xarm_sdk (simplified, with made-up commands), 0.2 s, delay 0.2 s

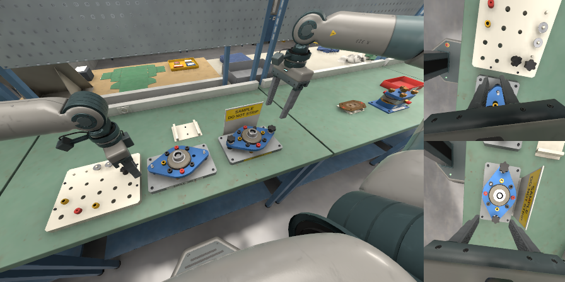R 501 -430 193, 0 0 -100, 100 0 0, 84. L 470 150 79, 0 0 -100, 94 34 0, 32. Base. Camera 130 -27 529, 63 -22 -74, -33 -95 0
right.set_servo_cartesian([500.6, -429.9, 193.4, 179.9, -0.3, 89.9])
right.set_gripper_position(561)
left.set_servo_cartesian([470.5, 150.1, 79.0, 179.9, 0.3, 109.6])
left.set_gripper_position(214)
base.move(0.0, 0.0, 0.0)

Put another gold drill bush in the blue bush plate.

right.set_servo_cartesian([500.5, -429.8, 193.4, 179.9, -0.1, 89.9])
left.set_servo_cartesian([432.3, 261.9, 58.5, 180.1, -0.2, 95.3])
